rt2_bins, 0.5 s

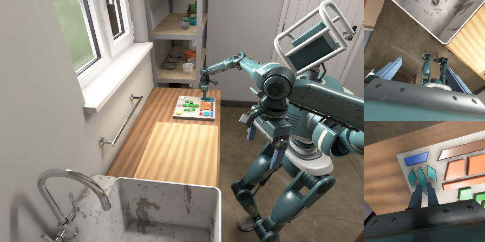R 167 -764 48, -1 0 -100, 42 91 0, 15. L 381 239 451, 0 0 -100, 0 -100 0, 110. Base. Camera 713 625 887, -20 -79 -58, -96 27 -3

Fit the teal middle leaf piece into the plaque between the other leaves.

0 128 128 122 128 128 128 255 128 128 128 128 128 128 0 128 128 128
